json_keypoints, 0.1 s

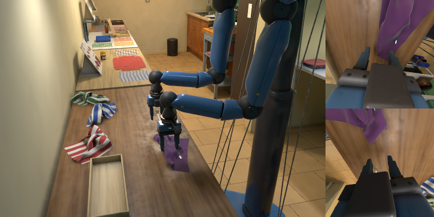R 418 -224 883, 0 0 -100, 100 0 0, 45. L 421 76 882, 0 0 -100, -100 1 0, 55. Base. Camera 647 1065 1540, -18 -89 -42, -98 21 -2
{"right": {"points": [418.1, -223.7, 1002.5, 386.0, -223.7, 882.4, 450.9, -224.0, 882.6]}, "left": {"points": [420.7, 76.2, 1002.2, 383.2, 76.4, 882.2, 458.1, 76.0, 882.2]}, "base": [0.0, 0.0, 0.000]}

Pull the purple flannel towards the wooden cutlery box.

{"right": {"points": [418.1, -223.8, 1002.5, 386.1, -223.8, 882.4, 451.0, -224.0, 882.6]}, "left": {"points": [418.6, 74.0, 1001.9, 382.5, 72.6, 881.9, 454.4, 75.4, 881.9]}, "base": [-0.1, 0.0, 0.000]}
